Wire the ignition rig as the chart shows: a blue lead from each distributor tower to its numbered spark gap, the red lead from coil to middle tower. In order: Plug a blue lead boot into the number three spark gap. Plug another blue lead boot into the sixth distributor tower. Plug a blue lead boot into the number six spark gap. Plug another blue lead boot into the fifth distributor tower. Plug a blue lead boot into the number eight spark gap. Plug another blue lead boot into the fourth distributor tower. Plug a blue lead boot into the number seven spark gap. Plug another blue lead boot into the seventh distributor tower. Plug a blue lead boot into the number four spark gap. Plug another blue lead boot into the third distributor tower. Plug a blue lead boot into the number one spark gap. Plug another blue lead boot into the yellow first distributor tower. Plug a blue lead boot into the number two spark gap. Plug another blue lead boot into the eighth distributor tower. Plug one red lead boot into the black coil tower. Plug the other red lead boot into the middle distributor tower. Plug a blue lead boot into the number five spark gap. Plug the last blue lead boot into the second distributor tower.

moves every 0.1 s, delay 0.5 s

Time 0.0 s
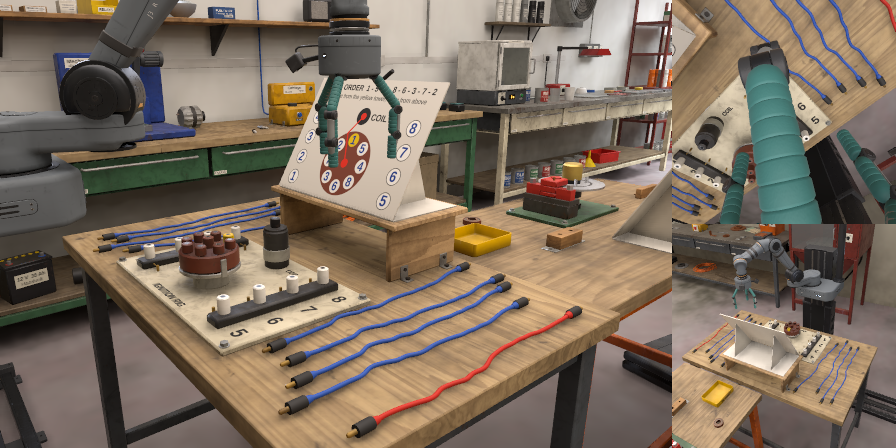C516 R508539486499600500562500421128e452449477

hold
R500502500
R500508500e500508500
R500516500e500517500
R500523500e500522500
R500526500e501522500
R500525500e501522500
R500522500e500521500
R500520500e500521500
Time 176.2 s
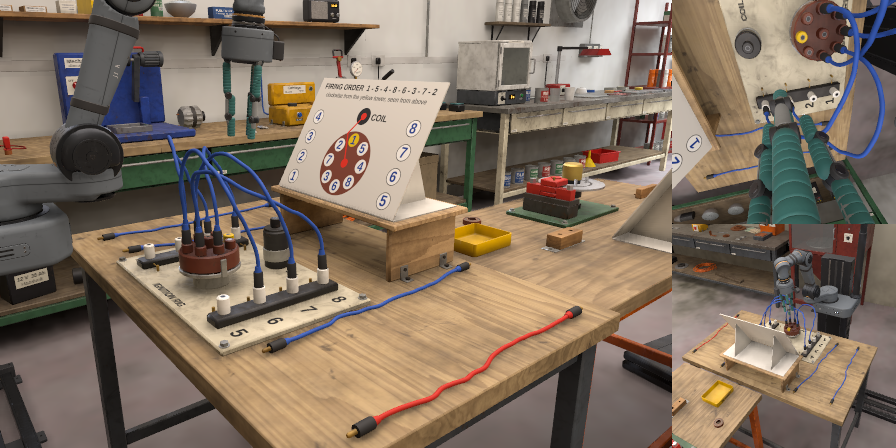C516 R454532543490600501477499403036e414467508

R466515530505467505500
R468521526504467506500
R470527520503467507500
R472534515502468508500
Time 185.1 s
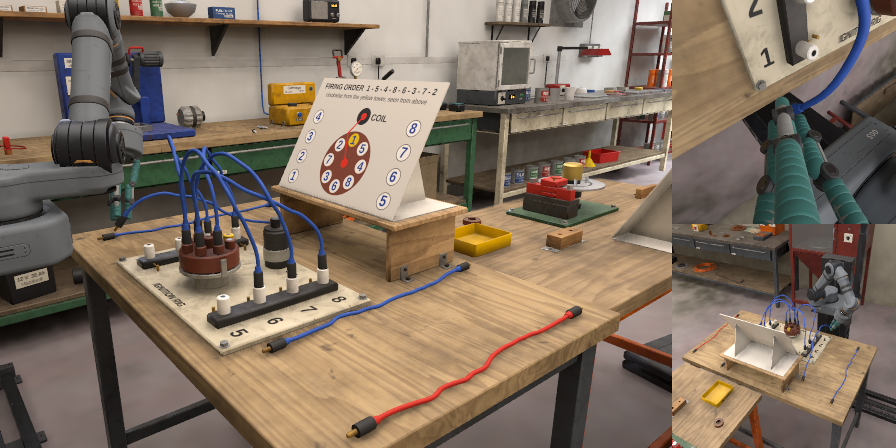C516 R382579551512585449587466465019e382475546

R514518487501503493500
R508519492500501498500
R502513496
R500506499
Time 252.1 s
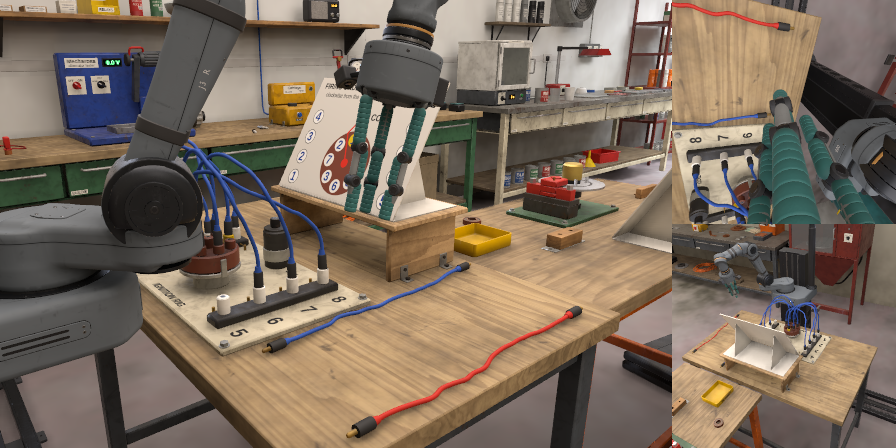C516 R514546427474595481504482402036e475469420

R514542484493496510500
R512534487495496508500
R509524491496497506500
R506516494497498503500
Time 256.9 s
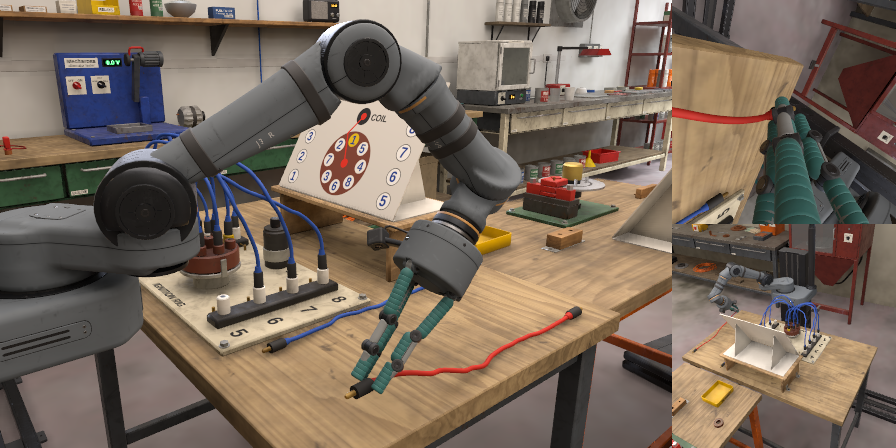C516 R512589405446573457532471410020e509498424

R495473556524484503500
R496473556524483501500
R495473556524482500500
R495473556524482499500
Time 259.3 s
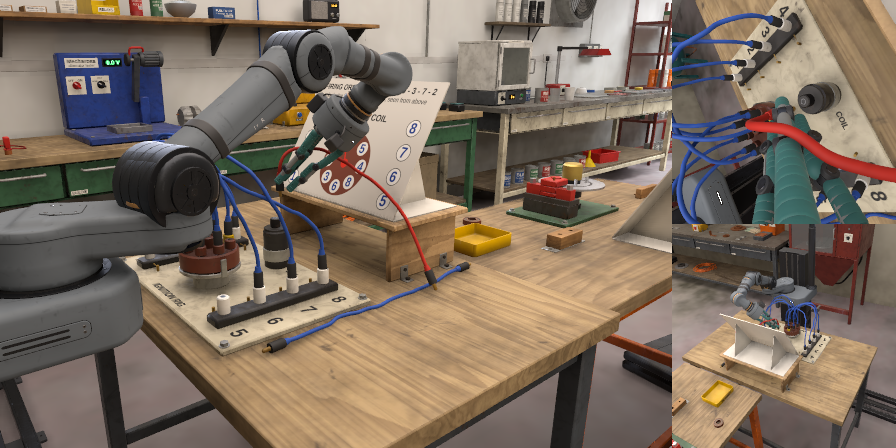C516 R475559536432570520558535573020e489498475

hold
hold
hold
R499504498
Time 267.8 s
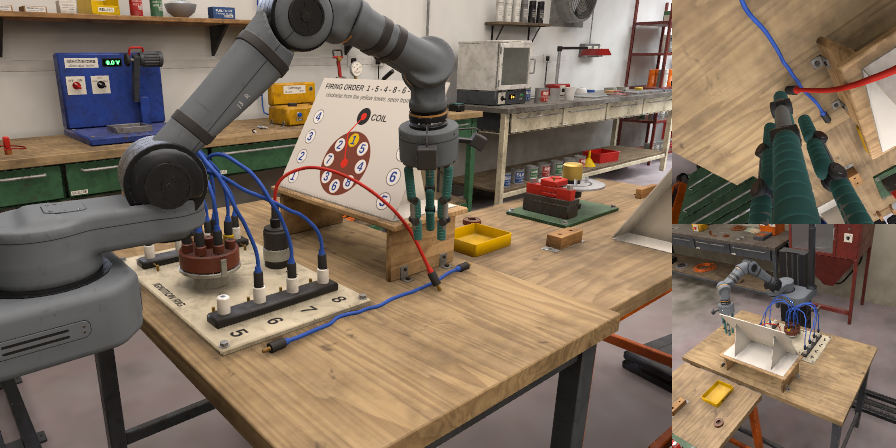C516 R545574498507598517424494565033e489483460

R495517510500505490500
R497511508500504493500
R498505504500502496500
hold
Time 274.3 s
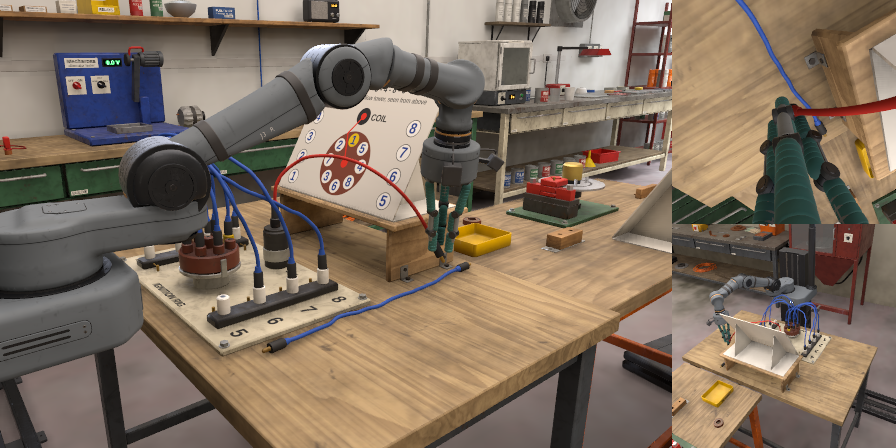C516 R552581506496599515420488558020e502503466

R438477506499486510500
R436484507499486511500
R434493508500486512500
R434501508501486511500
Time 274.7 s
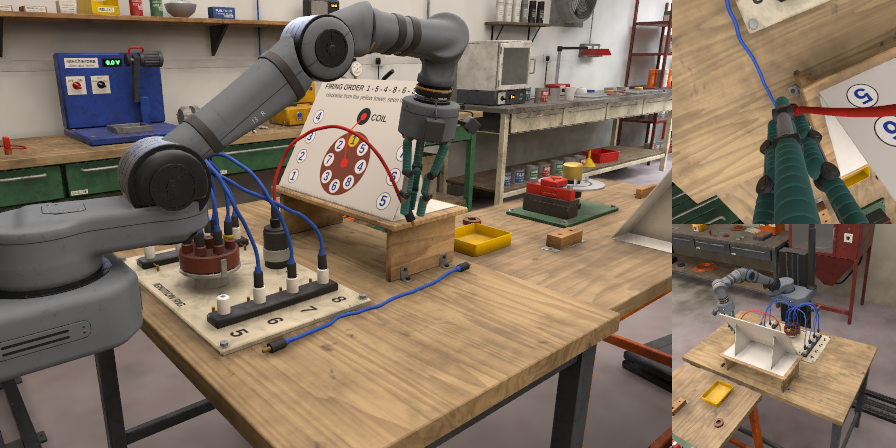C516 R535563506486598512413482546019e495492466

R435509508501487511500
R437515507501488510500
R438518507502489510500e483494505
R438518506502490510500
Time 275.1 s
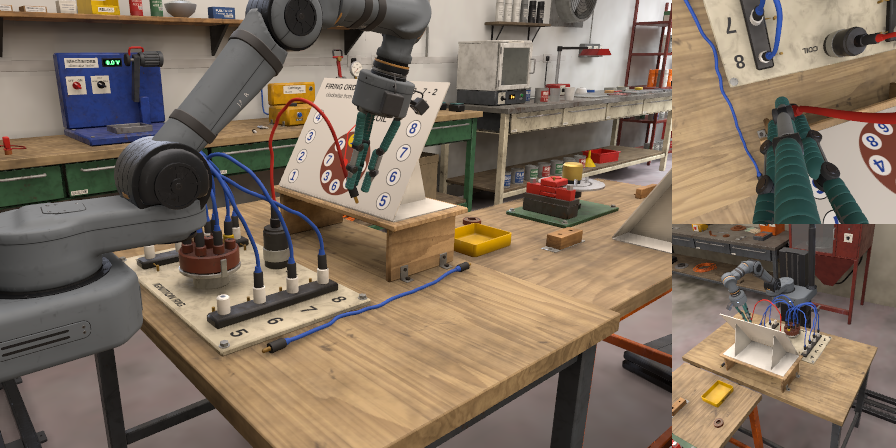C516 R508553508471595507409470528019e483482467

R441516503502493509500
R444515502502496508500
R453513500501498506500
R465510499500500505500
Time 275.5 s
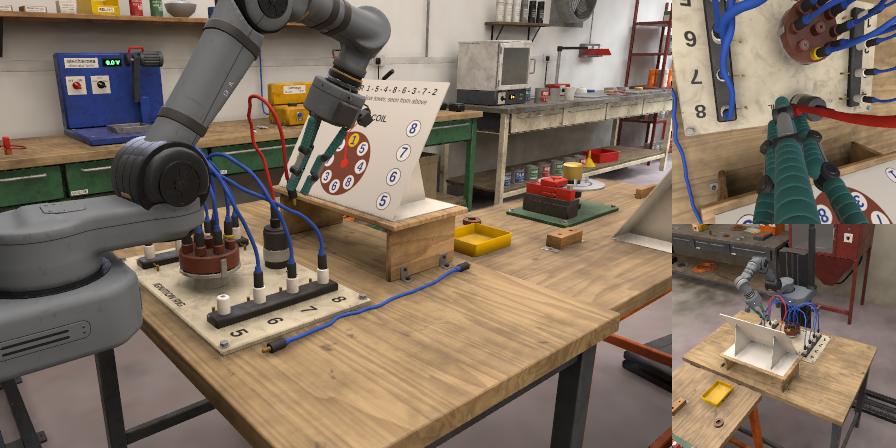C516 R480556511456590501411456510019e472476469

R477509499
R486508500
R494504500
hold
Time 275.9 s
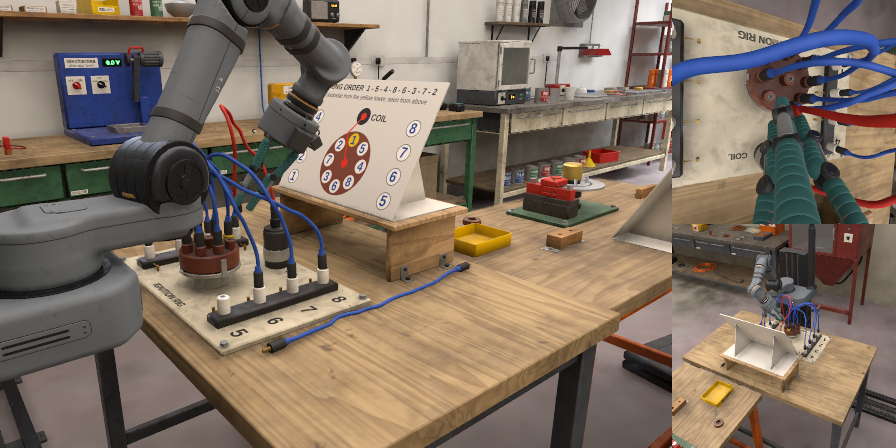C516 R454563513444583498417444499019e465474472

hold
hold
hold
R499501500
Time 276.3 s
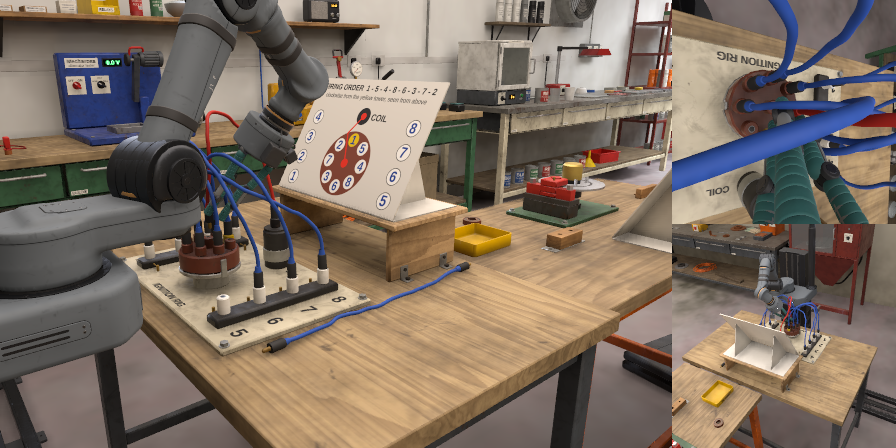C516 R443567513440580498420440499019e461473473

R499503500
R499505500
R500506500
R500506500
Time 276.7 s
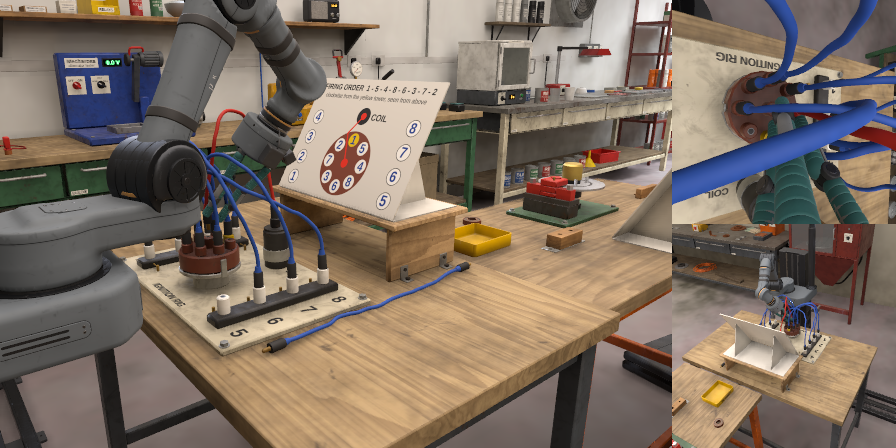C516 R443568512441580498420441499019e461473473

R500506500
R500506500
R500506500
hold
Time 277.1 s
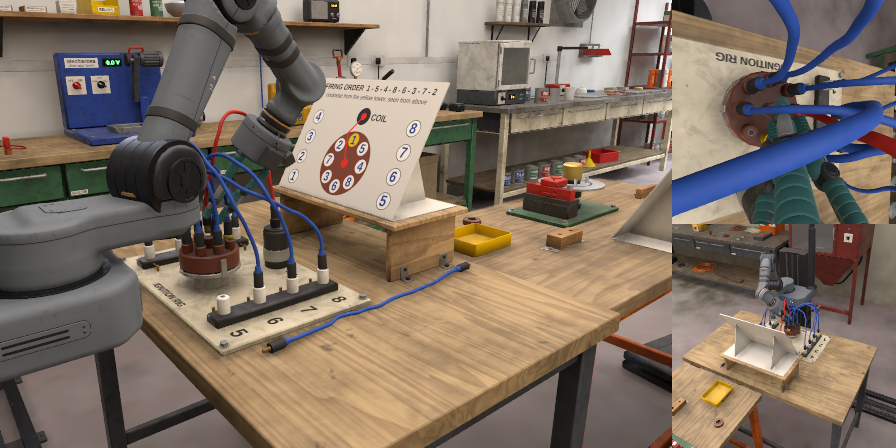C516 R442569512441580498420440499019e461474474

hold
hold
hold
R500505500
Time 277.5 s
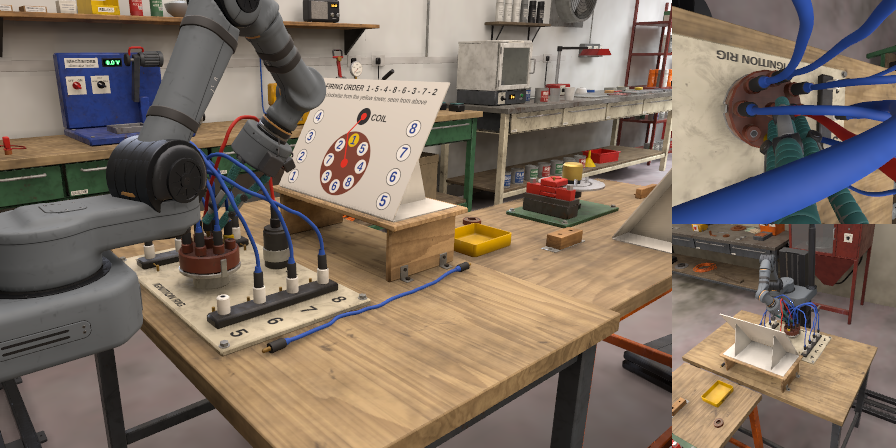C516 R442572512441580498420441499019e462474475

R500510500
R500512500
R500511500
R500511500
R500510500
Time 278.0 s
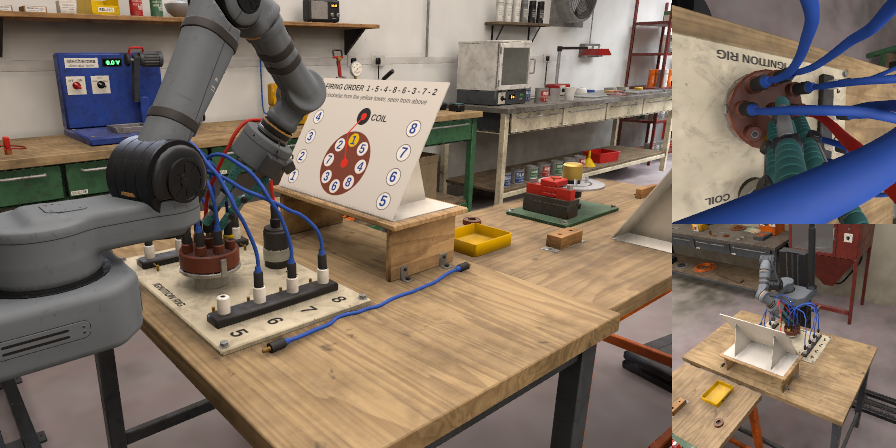C516 R442572512440580498420440499019e462475475

hold
hold
hold
hold
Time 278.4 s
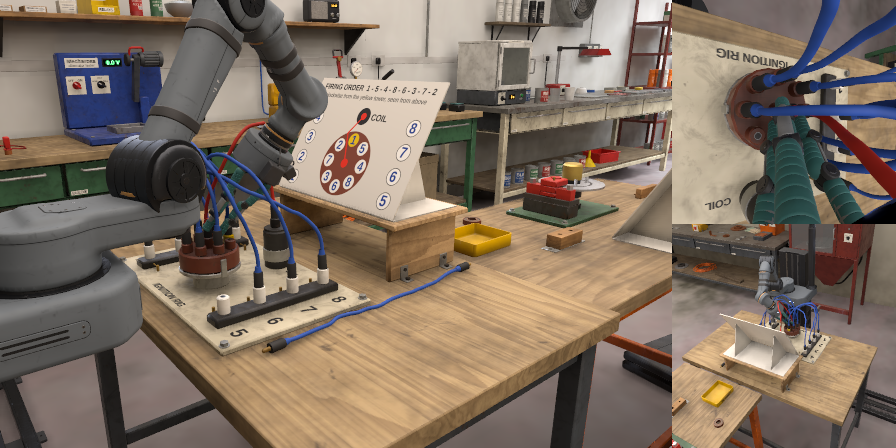C516 R442575512439579498421439499019e464476477

hold
hold
hold
hold
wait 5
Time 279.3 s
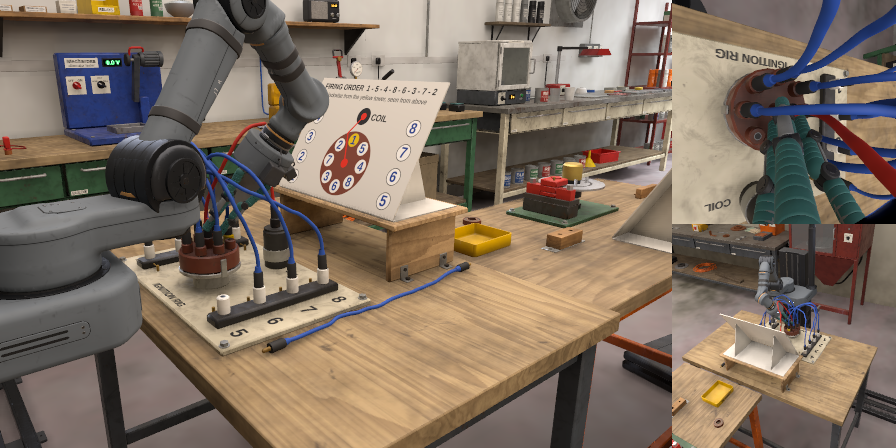C516 R442575512439579499421439499019e464476477

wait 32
R500511500499499496500
R500512500499499495500
R500511500499498495500
R500509500499498496510
R500509500499499497506
R499505500
hold
hold
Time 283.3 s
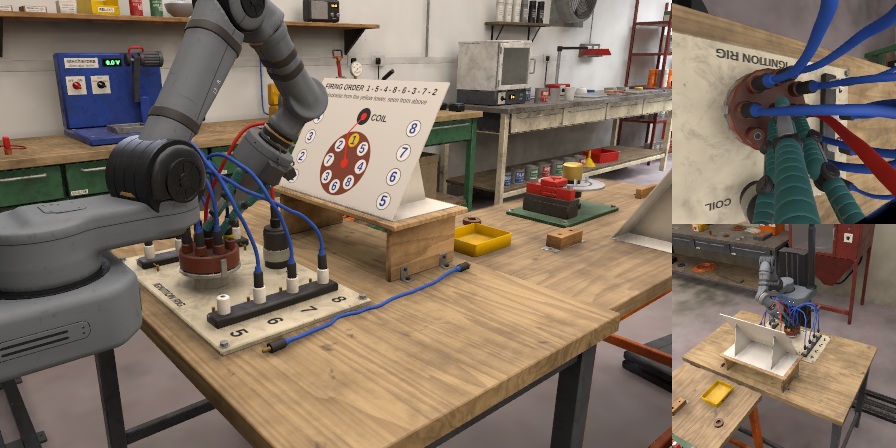C516 R442575512440580498420440499019e464476477

hold
hold
R500500501
R501498501
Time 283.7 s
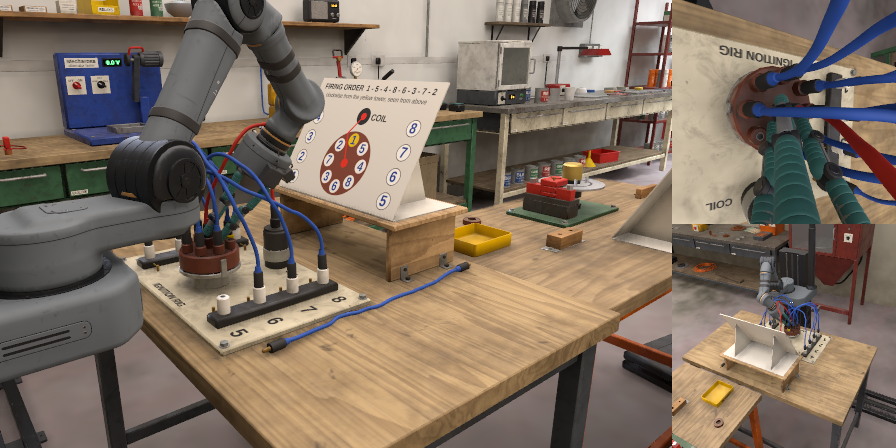C516 R442577512442581497419442499025e463476478

R505493501
R511486501500500499511
R518476500
R524467500
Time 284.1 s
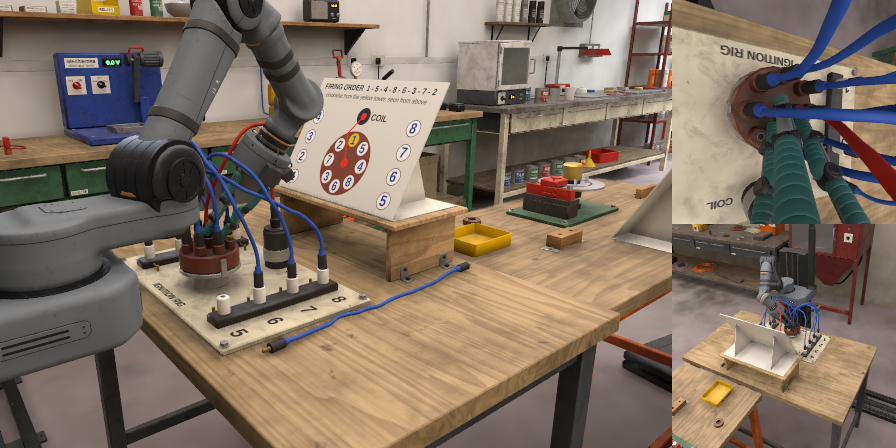C516 R442577512442582497418442499025e463476477

R533460500503497497500
R541456498508494492500
R545456495512490487500
R548458492515486483500
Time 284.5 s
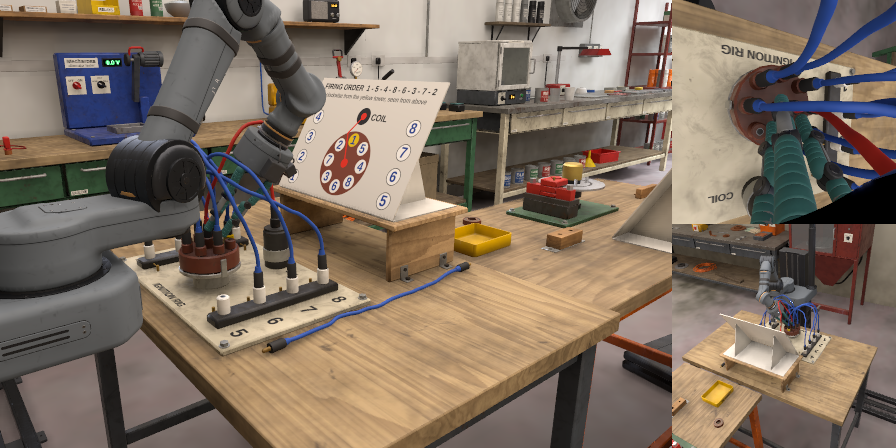C516 R444574513443582497418443498027e463475476

R549459492516484479500
R549460491515483478500
R550459491514482477500
R550460491512482476500
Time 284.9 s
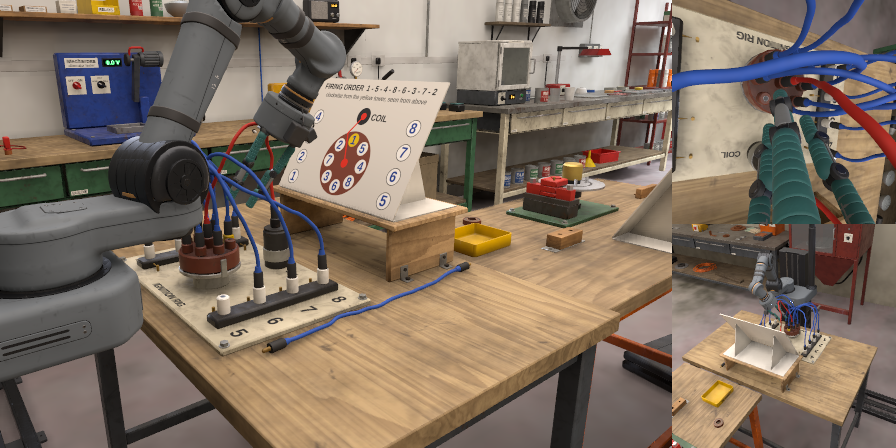C516 R458557513448585500415448492036e463472468

R551461490510481475500
R549465488507479477500
R544479482501475481500
R537496476495472486500
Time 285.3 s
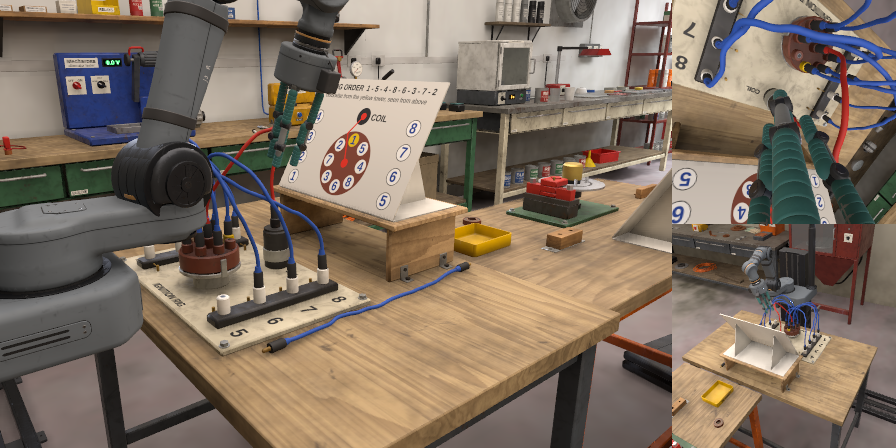C516 R480539509474596513409480462036e460467455

R522518472488472495500
R507536469483474504500
R496547470481476511500
R489553470480478516500
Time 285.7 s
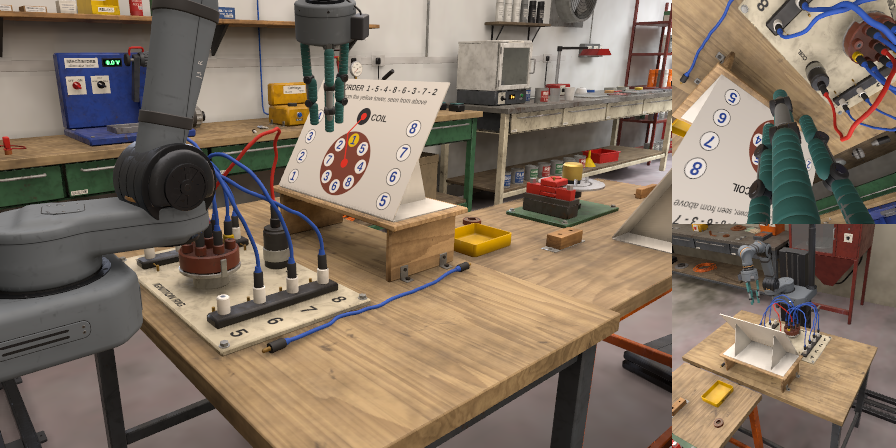C516 R501522505502597525425518437036e459465446

R487555471481479520500
R486554472483480522500
R486554471484481523500
R485554470486482524500
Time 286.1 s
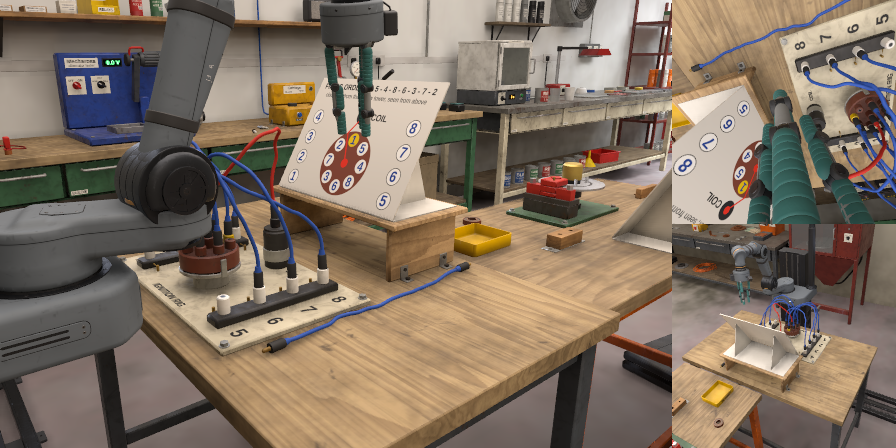C516 R511528493503599512459512410036e466467446

R485553472488484523500
R485552474491487520500
R486545479494491513500
R487537482497495507500
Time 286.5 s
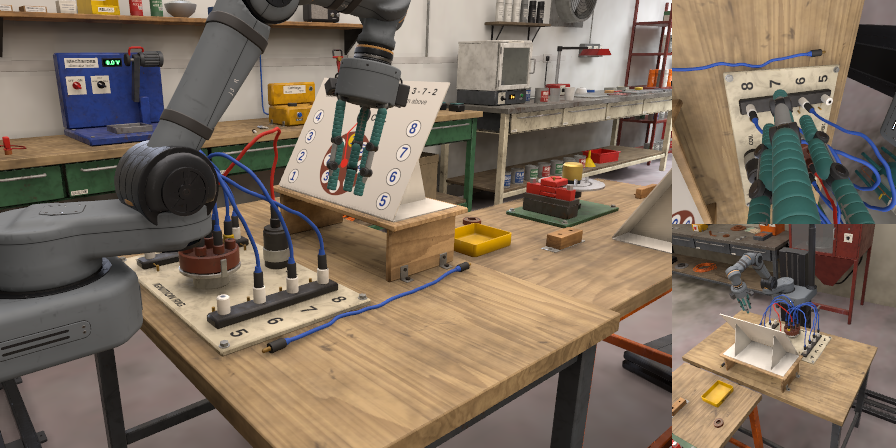C516 R506551480476595481492478403036e479476456

R490526488
R493519492501500500500
R497509497
hold
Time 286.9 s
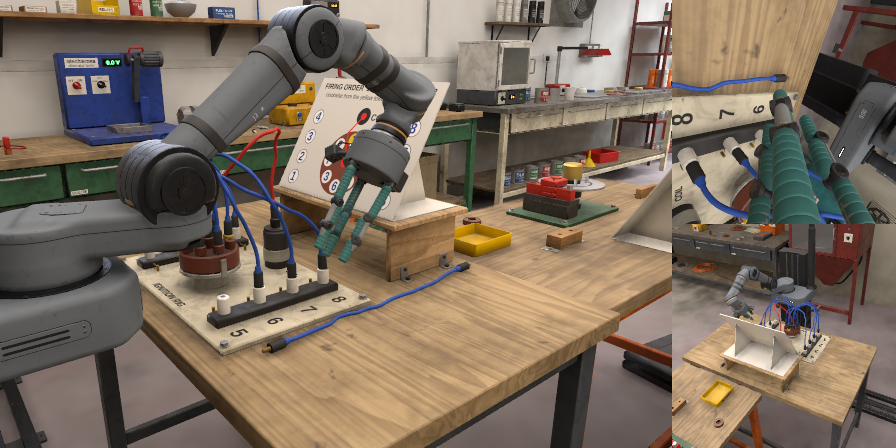C516 R500575467453576455526464411036e493492466

hold
R500500500
R499501499
R494505497
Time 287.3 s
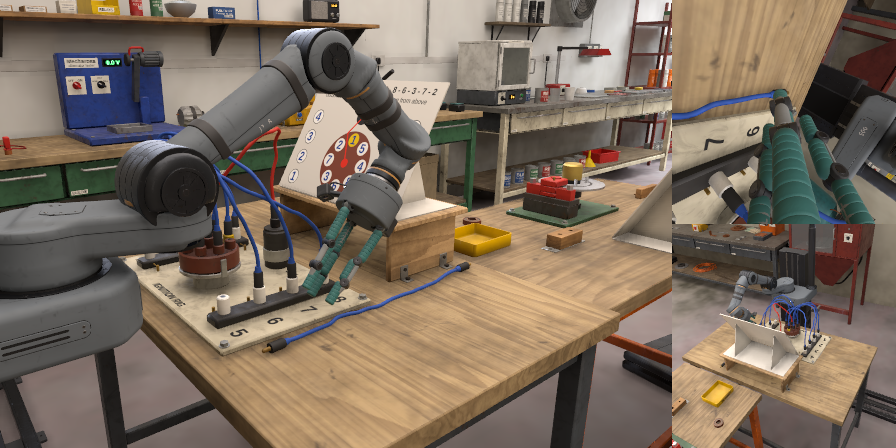C516 R495588461450571451533463413036e496498468

R488509495500500501500
R482514491500500502500e499502496
R479517489500500502500e499504495
R480518487e499502497
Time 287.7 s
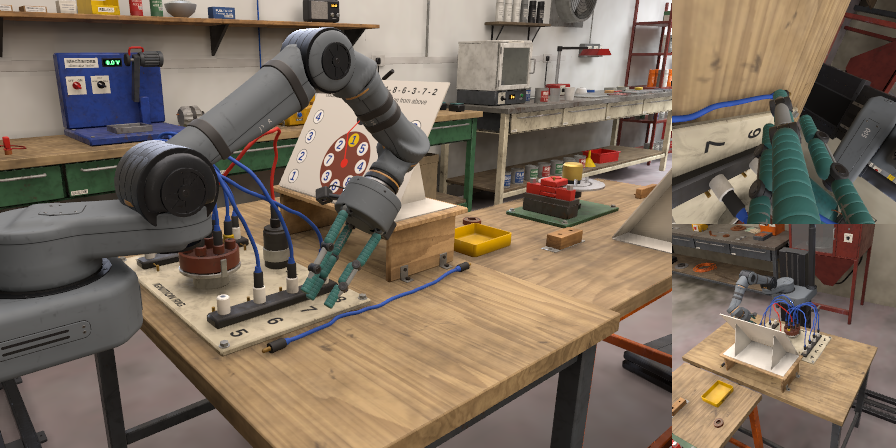C516 R495588461450572451532463413036e496498467

R483517489
R486515491
R490511492
R494507494
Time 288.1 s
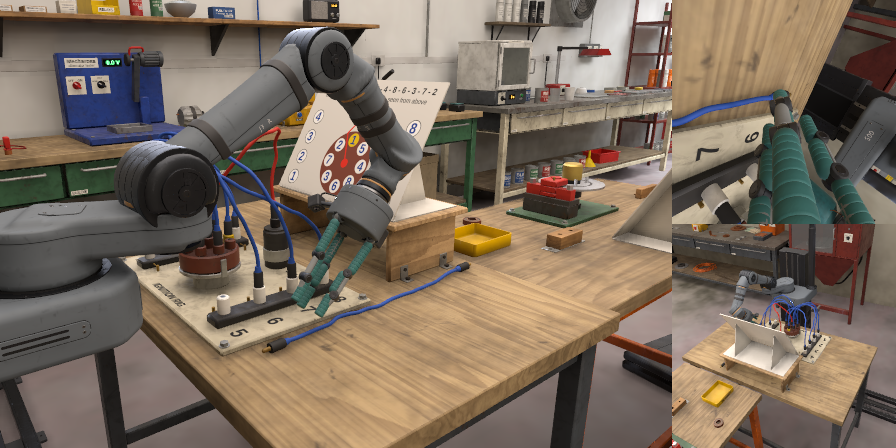C516 R490592459449571451533464413036e496498467

R497504497500500501464
R499502499
R500501500
R499501499
